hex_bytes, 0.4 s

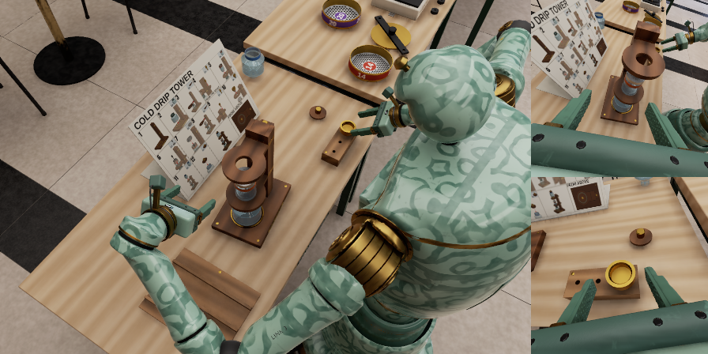R 300 1051 896, -73 60 31, 39 0 92, 72. L -161 827 488, 34 57 75, 91 0 -41, 80. Base. Camera 1144, 0 84 55, 100 0 0

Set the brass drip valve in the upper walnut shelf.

7D97FD98480080080057B80080080080080080045F800800800
